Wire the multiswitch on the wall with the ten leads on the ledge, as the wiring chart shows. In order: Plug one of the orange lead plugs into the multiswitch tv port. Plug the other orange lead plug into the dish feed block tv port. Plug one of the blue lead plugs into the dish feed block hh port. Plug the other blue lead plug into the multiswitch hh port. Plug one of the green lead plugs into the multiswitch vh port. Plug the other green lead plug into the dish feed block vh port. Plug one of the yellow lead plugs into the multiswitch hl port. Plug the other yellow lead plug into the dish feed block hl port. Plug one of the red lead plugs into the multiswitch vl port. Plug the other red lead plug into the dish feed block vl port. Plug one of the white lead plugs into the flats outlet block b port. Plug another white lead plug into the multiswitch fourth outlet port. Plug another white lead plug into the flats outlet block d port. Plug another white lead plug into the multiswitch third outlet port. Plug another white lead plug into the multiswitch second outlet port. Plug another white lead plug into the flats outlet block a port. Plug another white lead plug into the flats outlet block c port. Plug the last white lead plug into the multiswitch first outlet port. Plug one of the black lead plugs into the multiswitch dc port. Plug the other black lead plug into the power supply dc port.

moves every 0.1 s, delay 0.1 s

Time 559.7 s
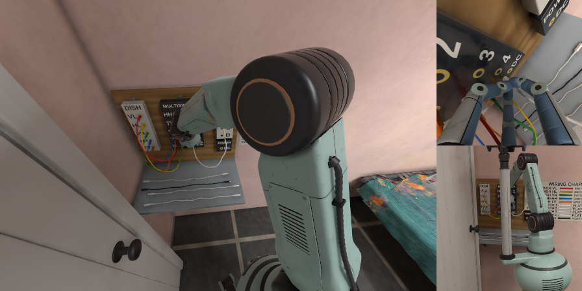C544 R470619383494580559509560420000t500497643i509502646m491503645e521520290 E475543

R499500505499502501500
R499500506499503501500
R499500506499502501500
R500500505499501500500
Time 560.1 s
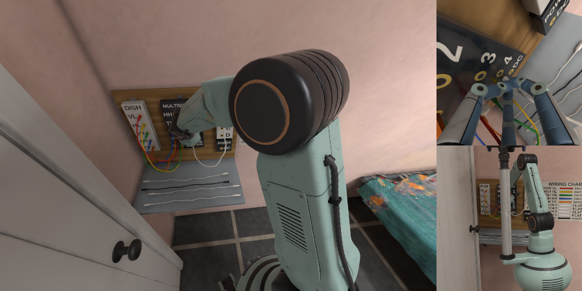C544 R469619385495581559506559420000t500497643i509502646m491503645e520521292 E475543

R500500504
R500499504
R500500504
hold
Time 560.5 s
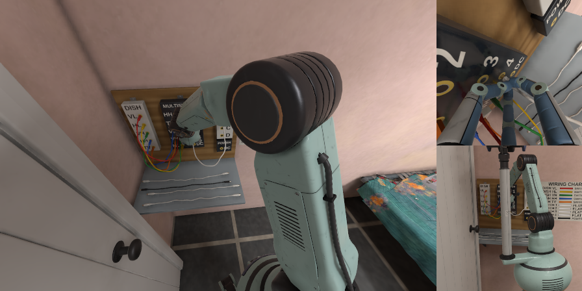C544 R469619387495581558506558419000t500497642i509503646m491503645e520522293 E475543

hold
Ri465482467
R499500503
R499500506502500500500
